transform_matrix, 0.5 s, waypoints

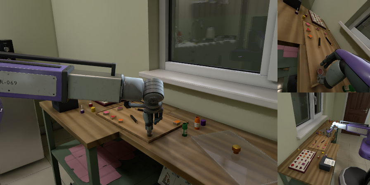R 663 -99 36, 2 4 -100, 46 89 4, 28, tips 15 26 122, 24 68 123, 6 69 123, -9 31 78, -19 32 70. Base. Camera 307 -787 429, 40 87 -29, 90 -43 -3
matrix: -0.886 0.464 0.018 0.663 0.464 0.885 0.035 -0.099 0.000 0.039 -0.999 0.036; gripper: 0.028; thumb: 0.015 0.026 0.122; index: 0.024 0.068 0.123; middle: 0.006 0.069 0.123; ring: -0.009 0.031 0.078; little: -0.019 0.032 0.070
base: 0.000 0.000 0.000

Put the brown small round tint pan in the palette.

matrix: -0.886 0.463 0.018 0.663 0.463 0.885 0.035 -0.098 0.000 0.039 -0.999 0.026; gripper: 0.011; thumb: 0.015 0.035 0.122; index: 0.024 0.058 0.122; middle: 0.006 0.060 0.123; little: -0.018 0.033 0.071
